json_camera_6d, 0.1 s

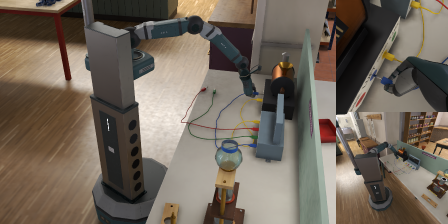R 514 -112 2258, 54 26 80, -19 96 -18, 4, tips 15 32 124, 16 59 125, 7 45 62. Base. Camera 1970, -2 -84 -54
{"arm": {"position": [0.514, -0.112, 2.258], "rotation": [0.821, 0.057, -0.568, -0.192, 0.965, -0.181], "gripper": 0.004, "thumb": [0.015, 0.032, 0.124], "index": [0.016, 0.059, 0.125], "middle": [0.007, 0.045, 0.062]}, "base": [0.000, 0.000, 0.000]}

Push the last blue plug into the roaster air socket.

{"arm": {"position": [0.519, -0.111, 2.257], "rotation": [0.821, 0.056, -0.568, -0.190, 0.965, -0.180], "gripper": 0.000, "thumb": [0.016, 0.041, 0.122], "index": [0.017, 0.051, 0.122], "middle": [0.007, 0.045, 0.062]}, "base": [0.000, 0.000, 0.000]}
